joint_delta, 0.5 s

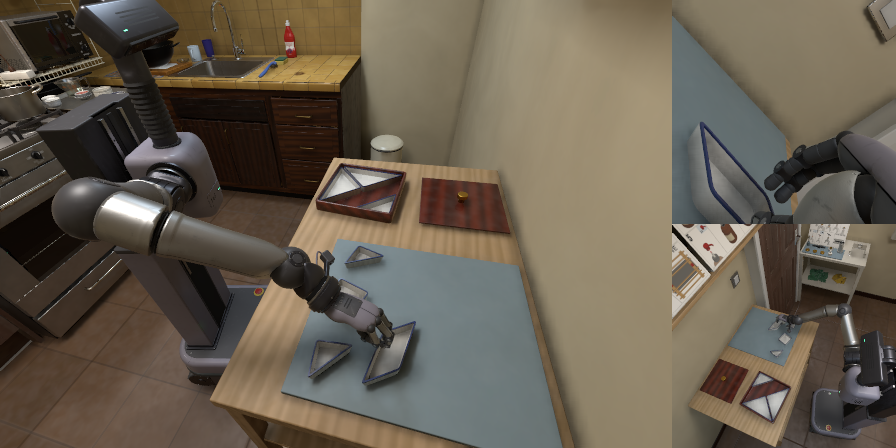R joints 159 51 -5 99 48 26 -86, 564 -435 68, 32 -16 -93, 84 -40 36, 16, tips 13 25 104, 20 54 105, 6 54 106, -9 34 56. Torso joints 646. Base. Camera 527 -706 577, -6 75 -66, 100 3 -5

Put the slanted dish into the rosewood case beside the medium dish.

R439547544496413526547495t500503499i500499500m500497499r500500500 B500500500
